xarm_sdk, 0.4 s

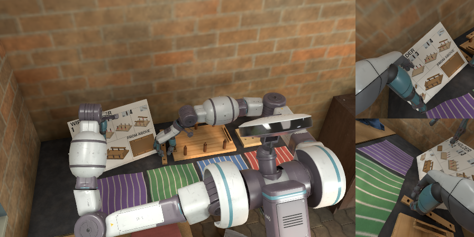R 594 319 55, 0 3 -100, 10 100 3, 14, tips 21 41 153, 30 75 154, 6 75 154. L 593 613 247, 0 0 -100, -100 0 0, 119, tips 21 14 152, 30 -130 154, 6 -130 154. Base. Camera -582 509 1261, 76 -17 -63, -22 -97 -1
right.set_servo_cartesian([593.6, 318.6, 54.5, 178.4, -0.3, 174.5])
right.set_gripper_position(97)
right.move_thumb(21.2, 41.1, 152.9)
right.move_index(30.0, 75.0, 154.2)
right.move_middle(5.9, 75.2, 154.4)
left.set_servo_cartesian([593.3, 613.4, 247.0, 180.0, 0.0, -90.0])
left.set_gripper_position(850)
left.move_thumb(21.4, 13.5, 151.9)
left.move_index(29.9, -129.6, 153.6)
left.move_middle(5.8, -130.1, 154.5)
base.move(0.0, 0.0, 0.0)

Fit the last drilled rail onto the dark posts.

right.set_servo_cartesian([595.5, 321.1, 46.9, 179.4, -0.2, 172.6])
right.set_gripper_position(267)
right.move_thumb(21.2, 29.1, 152.9)
right.move_index(30.0, 87.0, 154.2)
right.move_middle(5.9, 87.2, 154.4)
left.set_servo_cartesian([593.4, 613.4, 246.9, 180.0, 0.0, -90.0])
